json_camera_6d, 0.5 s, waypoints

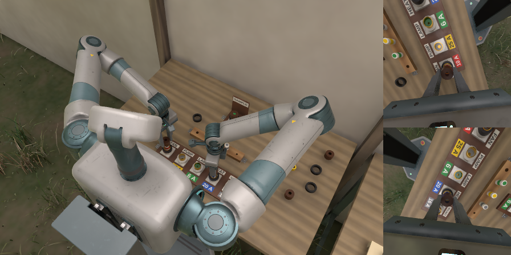R 94 174 1324, 4 57 82, 25 -80 55, 36. L -115 61 1415, 4 57 82, -75 56 -35, 36. Base. Camera 1292, -4 -57 -82
{"right": {"position": [0.094, 0.174, 1.324], "rotation": [-0.968, -0.177, 0.176, 0.246, -0.799, 0.549], "gripper": 0.036}, "left": {"position": [-0.115, 0.061, 1.415], "rotation": [0.663, 0.595, -0.455, -0.747, 0.562, -0.355], "gripper": 0.036}, "base": [0.000, 0.000, 0.000]}

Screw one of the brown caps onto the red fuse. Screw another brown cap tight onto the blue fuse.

{"right": {"position": [0.095, 0.188, 1.344], "rotation": [-0.967, -0.181, 0.179, 0.251, -0.799, 0.547], "gripper": 0.001}, "left": {"position": [-0.114, 0.074, 1.434], "rotation": [0.655, 0.602, -0.457, -0.754, 0.555, -0.350], "gripper": 0.026}, "base": [0.000, -0.001, 0.000]}
